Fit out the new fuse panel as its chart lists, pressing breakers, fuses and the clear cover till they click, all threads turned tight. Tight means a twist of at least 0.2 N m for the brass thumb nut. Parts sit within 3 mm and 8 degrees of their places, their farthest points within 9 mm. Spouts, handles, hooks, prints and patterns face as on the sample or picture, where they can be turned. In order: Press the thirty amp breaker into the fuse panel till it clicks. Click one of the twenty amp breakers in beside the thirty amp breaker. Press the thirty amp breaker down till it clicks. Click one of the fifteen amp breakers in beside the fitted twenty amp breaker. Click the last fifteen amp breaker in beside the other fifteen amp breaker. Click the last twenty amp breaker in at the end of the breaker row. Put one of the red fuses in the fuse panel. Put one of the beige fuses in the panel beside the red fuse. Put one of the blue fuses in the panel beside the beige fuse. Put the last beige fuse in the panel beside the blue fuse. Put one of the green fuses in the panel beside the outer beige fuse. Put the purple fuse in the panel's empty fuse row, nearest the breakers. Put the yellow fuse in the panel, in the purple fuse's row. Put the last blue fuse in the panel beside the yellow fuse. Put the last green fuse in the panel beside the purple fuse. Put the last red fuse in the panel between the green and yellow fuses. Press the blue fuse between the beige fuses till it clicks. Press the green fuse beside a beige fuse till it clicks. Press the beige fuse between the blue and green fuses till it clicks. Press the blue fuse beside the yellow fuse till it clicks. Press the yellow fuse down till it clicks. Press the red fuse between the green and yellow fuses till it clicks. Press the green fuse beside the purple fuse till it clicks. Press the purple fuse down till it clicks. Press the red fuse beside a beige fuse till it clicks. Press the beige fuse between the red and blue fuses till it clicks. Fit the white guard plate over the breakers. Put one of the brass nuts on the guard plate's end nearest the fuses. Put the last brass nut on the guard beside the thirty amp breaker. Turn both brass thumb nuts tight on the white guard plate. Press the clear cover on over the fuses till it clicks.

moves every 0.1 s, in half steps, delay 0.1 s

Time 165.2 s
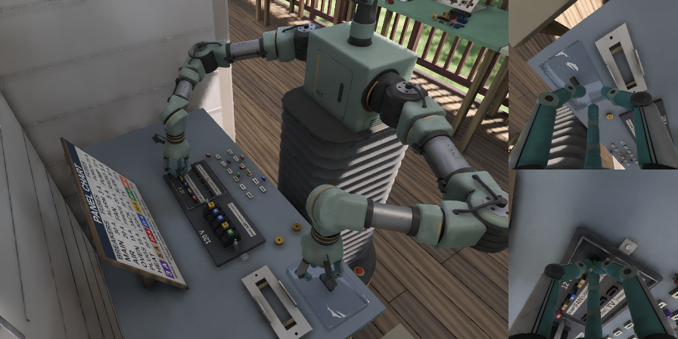C544 R430718471492600494584510553000t500490645i504504643m494505643e455639540 L536686354500600500415500447027t500522647i519489647m481489647e607625346

Ri477485480m525485479
hold
hold
R501496504
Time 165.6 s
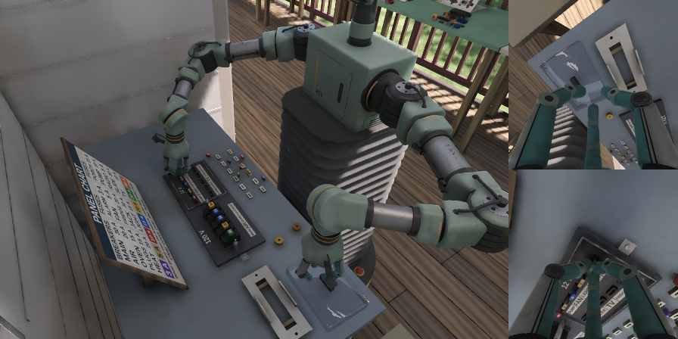C544 R430717471492600494584510553000t500490645i504504643m494505644e455639540 L537686355500600500415500447027t500522647i519489647m481489647e607625346

hold
R501494504
hold
hold
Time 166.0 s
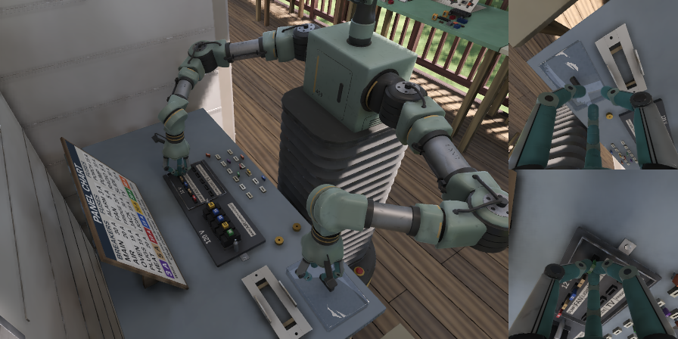C544 R430717471492600494584509553000t500490645i504504643m494505644e455639540 L537686355500600500415500447027t500522647i519489647m481489647e607625346

hold
Rt500513493i487492491m513492491
Rt500501500i499500500m501500500
Rt500499500i501501500m499501500
Rt500498500i502501500m498501500
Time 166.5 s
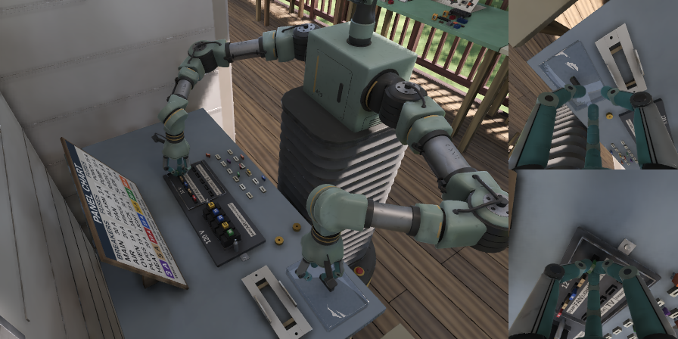C544 R430717472493600494584509553002t500489646i505505644m493505644e455639540 L537686355500600500415500447027t500522647i519489647m481489647e607625346

Rt500497499i503501499m497501499
Rt500497499
hold
Ri503501501m498501501
